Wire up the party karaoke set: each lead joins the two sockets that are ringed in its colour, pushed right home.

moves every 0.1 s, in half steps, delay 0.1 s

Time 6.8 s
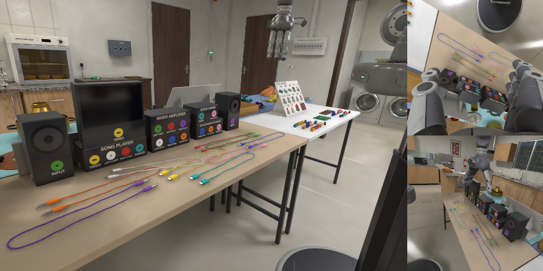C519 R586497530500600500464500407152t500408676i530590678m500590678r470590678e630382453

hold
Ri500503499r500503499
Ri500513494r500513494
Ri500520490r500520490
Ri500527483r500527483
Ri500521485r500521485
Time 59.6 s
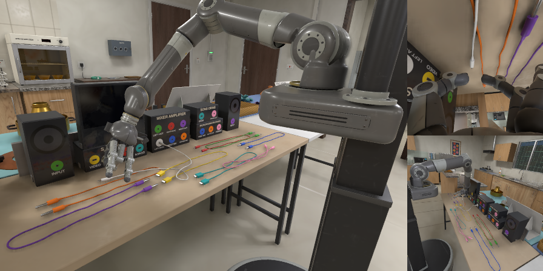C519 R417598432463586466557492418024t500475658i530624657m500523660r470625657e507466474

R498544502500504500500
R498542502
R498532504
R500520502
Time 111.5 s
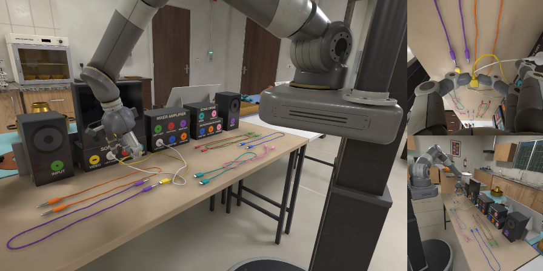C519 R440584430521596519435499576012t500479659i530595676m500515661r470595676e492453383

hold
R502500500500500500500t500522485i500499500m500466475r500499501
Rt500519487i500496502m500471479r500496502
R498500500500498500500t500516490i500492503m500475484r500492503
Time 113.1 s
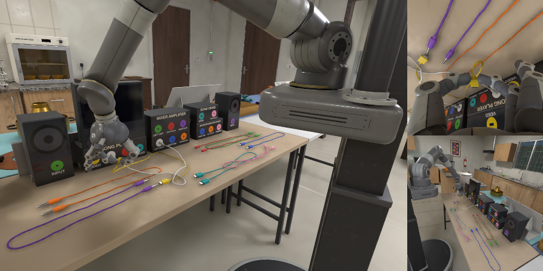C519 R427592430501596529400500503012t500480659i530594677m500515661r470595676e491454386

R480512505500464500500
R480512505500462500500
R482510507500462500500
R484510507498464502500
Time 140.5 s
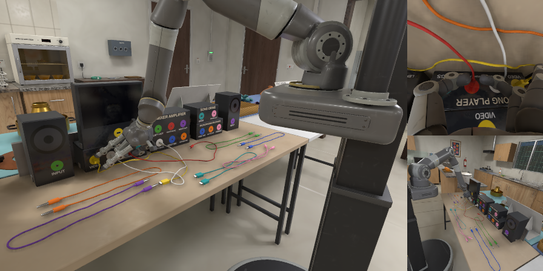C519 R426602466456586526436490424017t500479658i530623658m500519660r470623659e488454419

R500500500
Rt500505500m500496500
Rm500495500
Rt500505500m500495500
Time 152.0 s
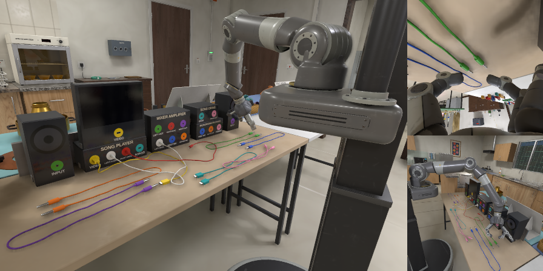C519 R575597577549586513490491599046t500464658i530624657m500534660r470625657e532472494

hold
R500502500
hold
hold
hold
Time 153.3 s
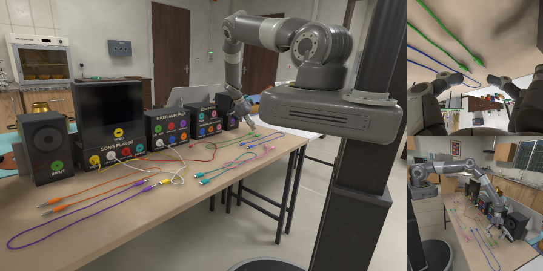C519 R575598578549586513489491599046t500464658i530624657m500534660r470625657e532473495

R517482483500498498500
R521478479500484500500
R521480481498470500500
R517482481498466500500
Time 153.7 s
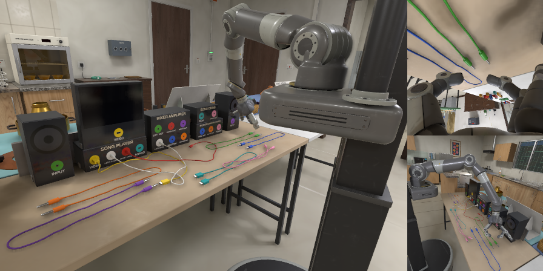C519 R578595575548586516484491598046t500464658i530624657m500534660r470625657e532468493

R513486483500464500500
R511488485500464500500
R513488487500464500500
R515488487500464500500
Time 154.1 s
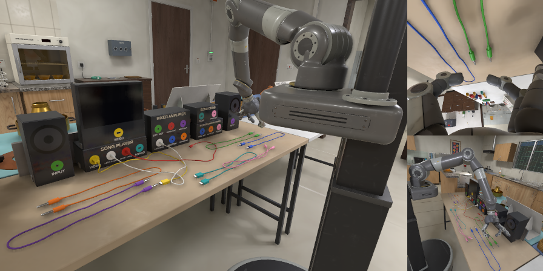C519 R581591571541586530454491589046t500464658i530624657m500534660r470625657e533457490

R515488487500462500500
R510490491500464500500
R506496498498464500500
R498504504498464500500
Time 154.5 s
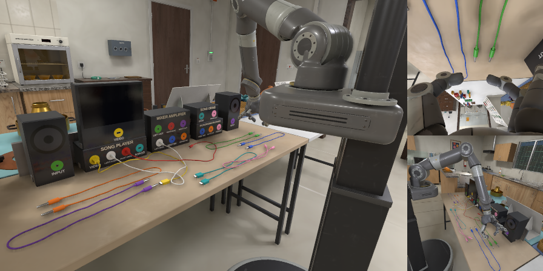C519 R584589569531586540431492572046t500464658i530624657m500534660r470625657e538450489

R491508513500464500500
R487510513500464502500
R487510513500462502500
R489510515500462500500
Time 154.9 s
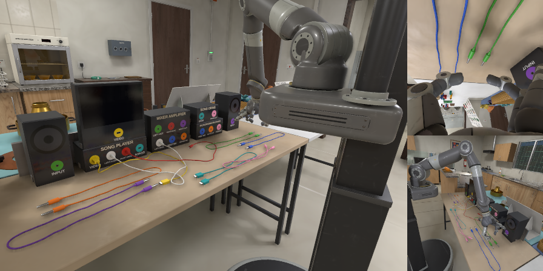C519 R581591572519586547413492549046t500464658i530624657m500534660r470625657e545448491

R489512515500464500500
R487512513500464502500
R489510513500464502500
R491510515500464500500
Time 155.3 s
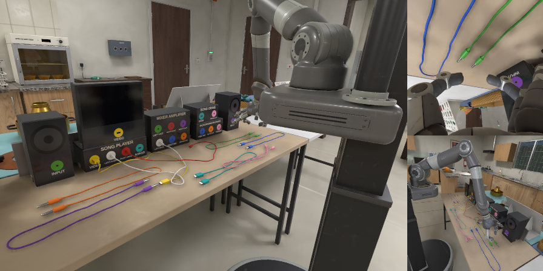C519 R578593575505586550403492523046t500464658i530624657m500534660r470625657e554448494

R489512515500464500500
R485514515500468502500
R485514517500476502500
R487512515500486502500
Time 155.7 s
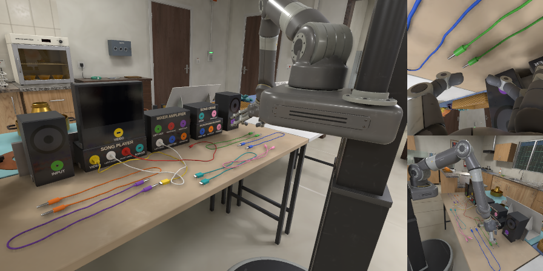C519 R575596578493586550400492499046t500464658i530624657m500534660r470625657e566450497

R489510511
hold
hold
hold
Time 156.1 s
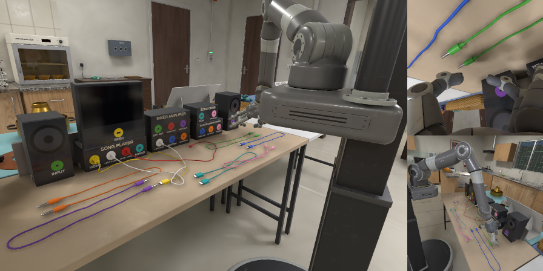C519 R573598580489586549401492493046t500464658i530624657m500534660r470625657e569453499

hold
hold
R500500500
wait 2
R500500500500508500500
R500500500500518500500
R498500498500526498500
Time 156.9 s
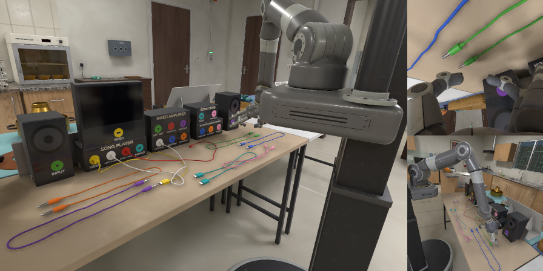C519 R573598580491586550400491498046t500464658i530624657m500534660r470625657e568453498

R500500498500532498500
R498500498500536500500
R500500498500536500500
R498498502500536498500r500500501
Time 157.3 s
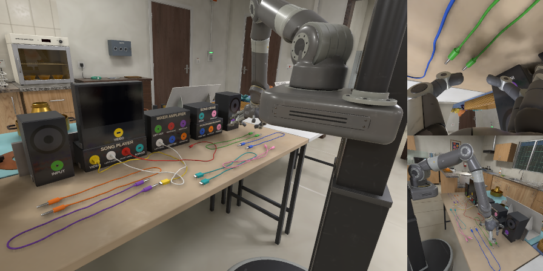C519 R574598579503586550403491522046t500464658i530624657m500534660r470624657e557453497

R496500504500538498500
R494500506500540498500
R494500506500540498500r500505496
R492498506500540498500r500506494
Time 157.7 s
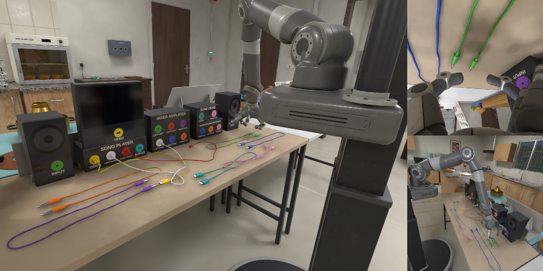C519 R575598579517586548412491547046t500464658i530624657m500534660r470619662e546456495

R494500506498540498500r500507494
R494500506498538498500r500508493
R496498504498538498500r500509493
R494498504500538498500i500503497r500507494
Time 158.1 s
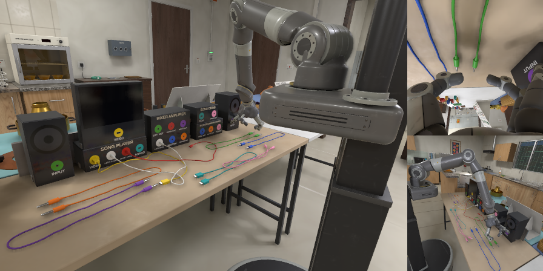C519 R575598578530586541429491570046t500464658i530621660m500534660r470623659e538459493

R494500506500538500500r500506494
R494500506500540500500i500507494
R496500504500540498500i500510491r500502498
R496498504500538498500i500511490r500497503
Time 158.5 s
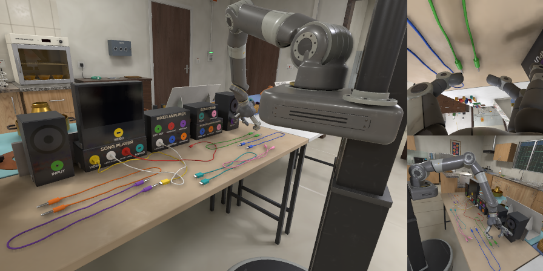C519 R575598578539586532448491585046t500464658i530618663m500534660r470629653e534464493

R496498504500536500500i500512489r500496504
R498500504500536500500i500512490
R500504502500536500500i500511490
R498522502500528500500i500508493r500499501
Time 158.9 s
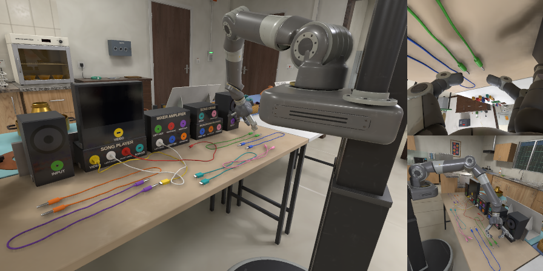C519 R575598578547586518477492597046t500464658i530624657m500534660r470625656e532470494

R500542504500520500500i500508492
R500552502500510498500i500507492
R500548500i500504496
R498532500i500503497
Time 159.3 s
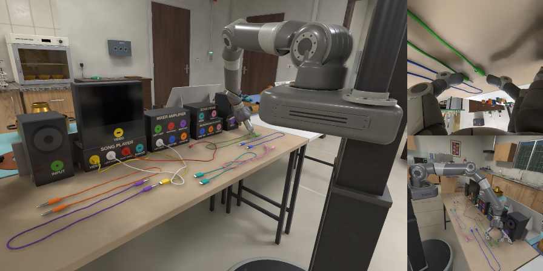C519 R575607578550586512490492599046t500464658i530630652m500534660r470625657e532480496

R500518502
R498512502t500503500i500497503m500496500
Rt500506501i500495505m500495500
Rt500506501i500495505m500495500
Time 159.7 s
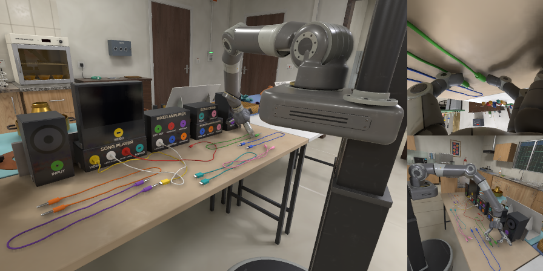C519 R575610578550586512490492599043t500465657i530629653m500532660r470625657e532484497

Rm500495500
Rt500504501m500495500
Rm500495500
Rt500503501m500495500
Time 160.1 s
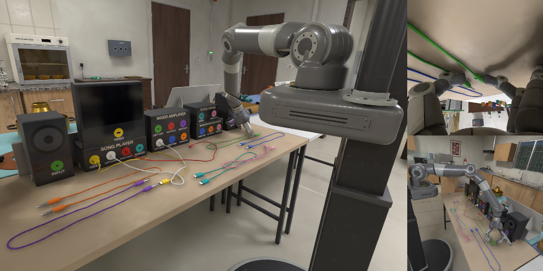C519 R575610578549586512489493599034t500469657i530625657m500526660r470625657e532484497

Rt500498501m500495500
Rm500495500
Rm500495500
Rm500495500
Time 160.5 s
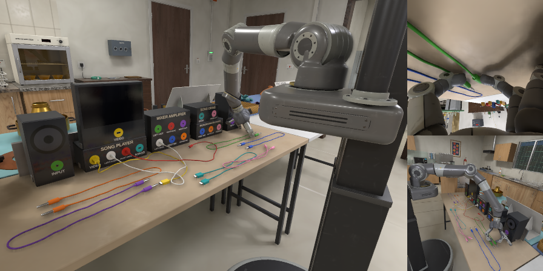C519 R575610578549586512489492599027t500470656i530625657m500520660r470625657e532484497

R502508500502502500500m500495500
Rm500495500
Rm500495500
Rm500495500
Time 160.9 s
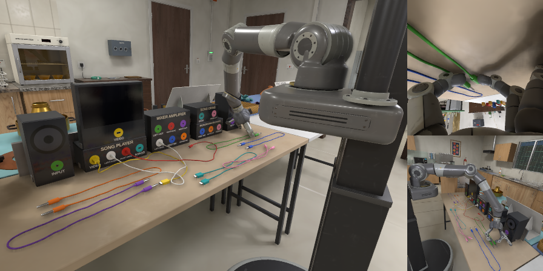C519 R575610578549586512490492599022t500470656i530625657m500515660r470625657e533484497

Rm500495500
Rm500495500
Rm500495500
Rm500495500
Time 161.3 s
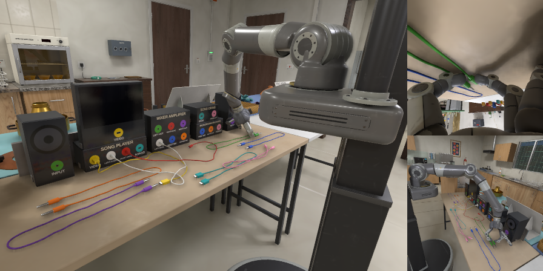C519 R575610578549586512490492599015t500470656i530625657m500508660r470625657e533484497

Rt500501502m500498500
Rt500509500i500499501m500492495r500497502
Rt500517496i500496504m500482487r500493506
Rt500524490i500492507m500473477r500493506
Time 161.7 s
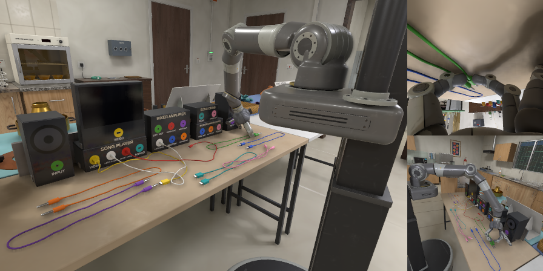C519 R575610578549586512490492599005t500474656i530624657m500502658r470623659e533484497

Rt500522489i500491508m500474479r500492506
R502506498t500520490i500491508m500476482r500492506
Rt500520490i500490508m500475481r500492506
Rt500520489i500490508r500492505
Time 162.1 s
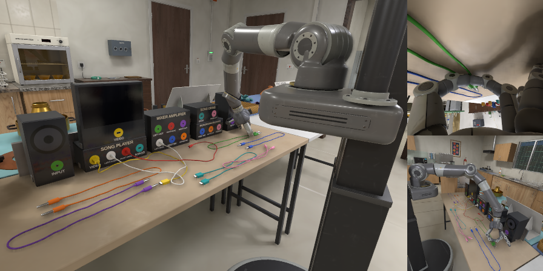C519 R574610578549586513490490599000t500481656i530621660m500497656r470613666e532484497

Rt500521489i500488509m500475479r500492505
Rt500521488r500492505
R504506494i500489508m500474478r500492505
R504500494r500493504
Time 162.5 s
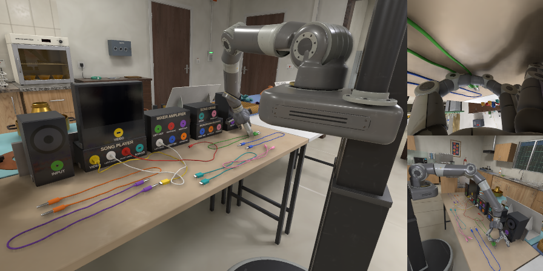C519 R574610579549586515490489599000t500482656i530617663m500498657r470604672e532483497

R504492494494500498500r500496502
R506480494
R504470494r500499500
R502458498r500499500
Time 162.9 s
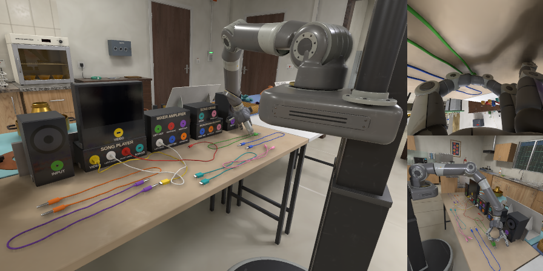C519 R575607578549586514490490599000t500482656i530607671m500498657r470598675e532481496

R500450500i500503498r500498501
R500460500m500477479r500497501
R502476500
R500490500
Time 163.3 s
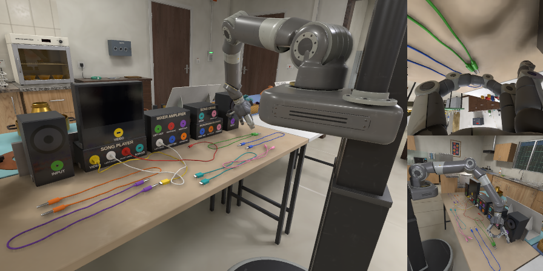C519 R575597578549586513490491599000t500482656i530604673m500499657r470595676e532474495

Rt500516490i500499500m500481483r500493503
R500500500t500512492i500497502m500486487r500491503
Rt500508495i500496502m500491492r500491503
R502498498t500506496i500501500m500494494r500494502
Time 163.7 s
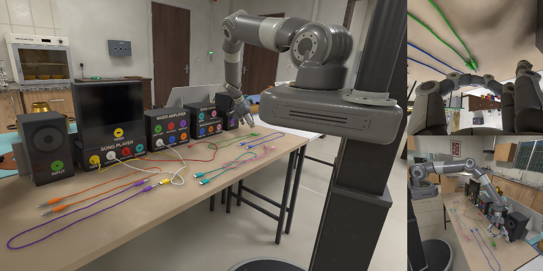C519 R575596578549586512490492599000t500483656i530600676m500500656r470588679e532473495

R508494492498500506500t500501498i500506496m500501498r500507498
R513490485497500510500t500493501i500514491m500516503r500527487
R517490485497500512500t500488502i500519487m500525505r500534481
R513492487497500510500r500521487
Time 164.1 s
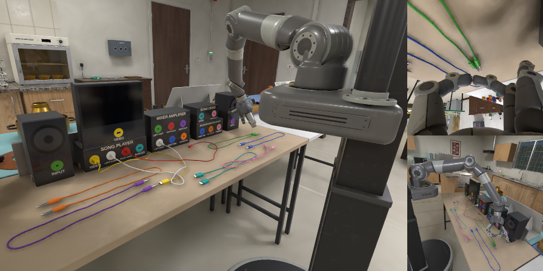C519 R577595576545589511490493599006t500480656i530606671m500509657r470602673e534469495

R506494494498500506500t500494501r500515488
Rt500498501r500509492
Ri500505496m500501500r500507495
Rt500501501i500505496m500499500r500502499
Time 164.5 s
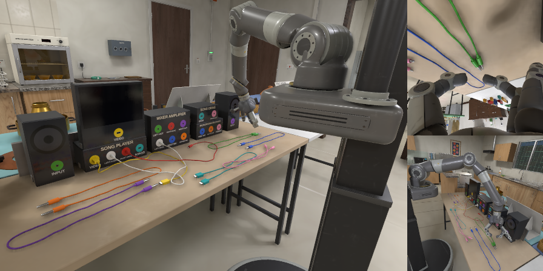C519 R578594575541590510490493599031t500472657i530618663m500526660r470622658e538465495

Ri500505496r500501500
Ri500504496
Rt500503500m500497500
R502502500500494502500t500502499i500501499m500497499r500499501
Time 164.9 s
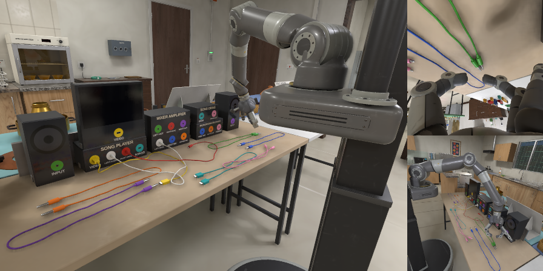C519 R578594575542590510490493599029t500473658i530623658m500525660r470625657e538465495

R506502502498484506500t500503500i500501499m500497500r500499500
R510500501496474508500t500502499i500499501m500496498r500499501
R512500501497468510500t500505498i500493506m500491496r500495504
R510502503495466510500t500500499i500501500m500498500r500501499
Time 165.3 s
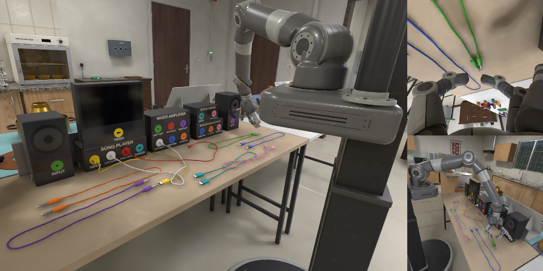C519 R579595575536592514476494597022t500476657i530624658m500520659r470624658e542462496

R512502505495466510500t500503499i500497502m500495499r500497502
R512504503493466510500t500499501i500504497m500505502r500503497
R512506503493468510500m500504502
R508526502494476508500t500499501
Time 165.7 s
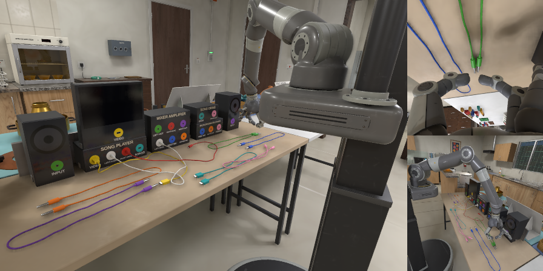C519 R581595576524595518452496587018t500477657i530623658m500518659r470622658e555456498

R506548502496484504500m500502501
R502556502498492502500
R500548500
R500532498
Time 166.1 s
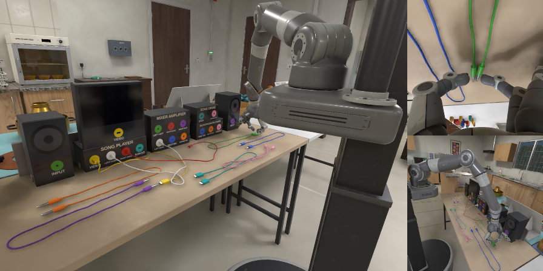C519 R582606576520597517443497582021t500476658i530625657m500521660r470624657e563461501

R500518498
R500512498
R500510498t500505500m500500503
Rt500506500m500499504
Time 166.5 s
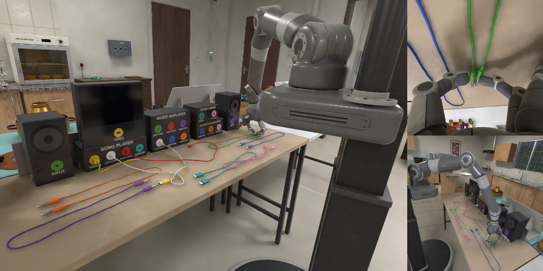C519 R582608577519596518443496582018t500477658i530625657m500517656r470624657e563464503

hold
Rt500501500m500500504
Rt500499500m500499504
hold
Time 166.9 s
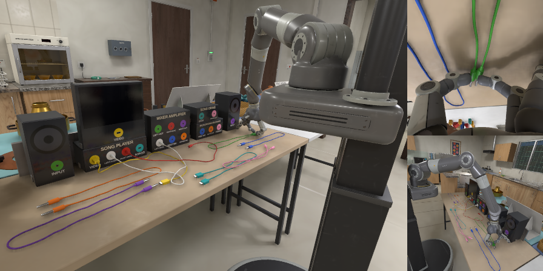C519 R582608577519596518443496582011t500481658i530625657m500514657r470624657e563464502

Rm500499504
Rm500499504
Rm500499504
Rm500499503
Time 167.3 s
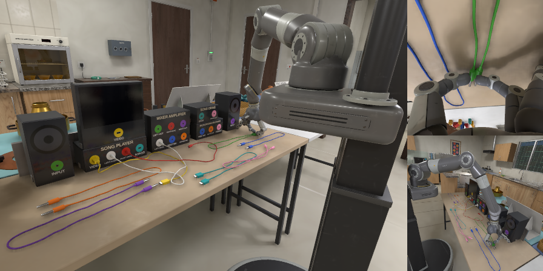C519 R582608577519596518443496582008t500479658i530625657m500510657r470624657e563464502

Rm500499503
Rm500498503
hold
Rt500503499m500503503
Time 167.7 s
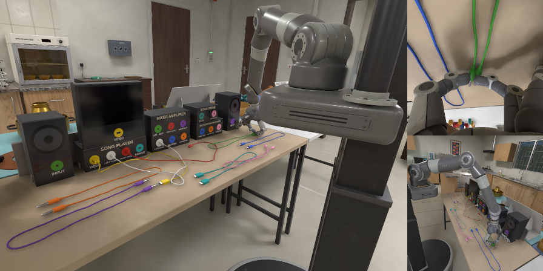C519 R582608577519596518443496582005t500478658i530625657m500507657r470624657e563464502

Rt500505498i500499501m500501501r500499502
Ri500497503m500500501r500497503
Rt500505498i500496504r500494505
Ri500496504r500493505
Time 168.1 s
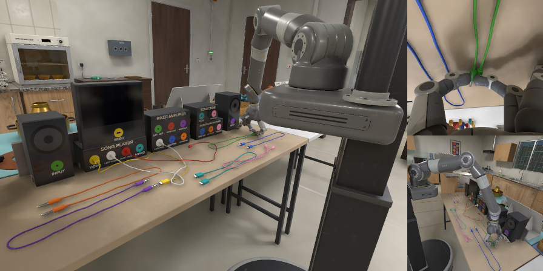C519 R582608576519596518443496582002t500480657i530623658m500506656r470622659e563464502

Rr500494505
Ri500498501r500496503
Rt500503499m500501502
Ri500497502
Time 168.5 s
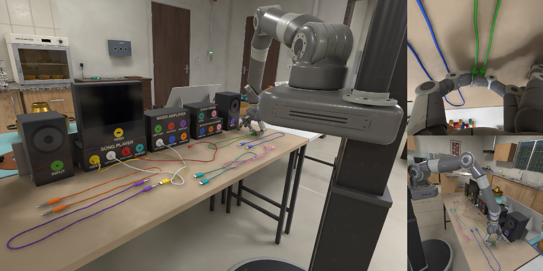C519 R582608576519596518443497582000t500482657i530619662m500505656r470615664e563465503

Ri500496503
hold
hold
R500492500506502506500
R500478500513504509500
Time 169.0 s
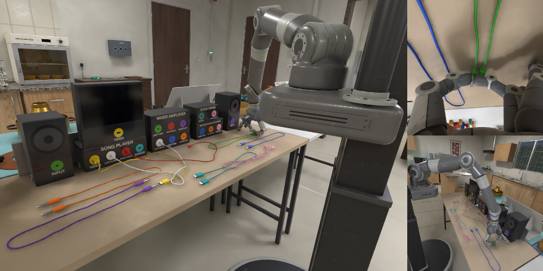C519 R582608576519596518443497582000t500482657i530615665m500505656r470614665e563465503

R506464504517504511500t500503500m500499501
R510460507519502513500t500503500i500498501m500497500r500498501
R529472522513502509500t500503501i500510492m500501502r500510492
R548488537504500504500t500505501m500501502
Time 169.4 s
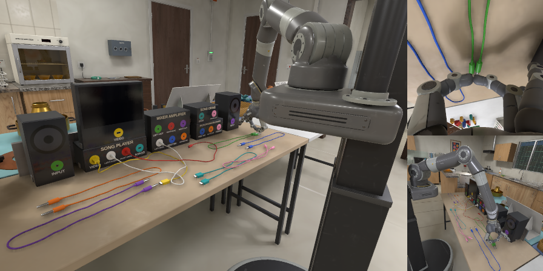C519 R583601578512595529445482582000t500485657i530614665m500505658r470614665e569456500

R557498547
R552502541500498500500t500505500m500500501
R531502522t500502499i500498501m500497499r500499501
Rt500502498i500494505m500496498r500494505
